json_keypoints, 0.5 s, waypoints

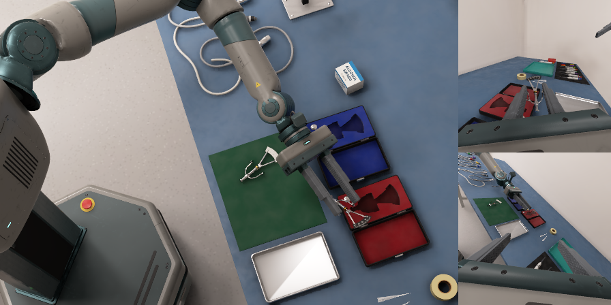R 680 -132 1036, 32 78 -54, 94 -19 29, 128. L 727 225 895, 77 -60 -21, -56 -80 21, 41. Camera 789 -263 2335, -22 34 -92, 94 32 -11
{"right": {"points": [641.2, -224.9, 1100.6, 610.6, -117.6, 1014.5, 749.4, -145.5, 1057.4]}, "left": {"points": [634.5, 296.5, 920.2, 710.1, 200.3, 901.4, 744.3, 248.8, 888.7]}}

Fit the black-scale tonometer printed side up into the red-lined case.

{"right": {"points": [640.7, -224.8, 1100.8, 610.1, -117.4, 1014.7, 748.9, -145.4, 1057.8]}, "left": {"points": [670.8, 262.5, 931.1, 783.0, 223.1, 897.6, 782.4, 278.9, 880.7]}}
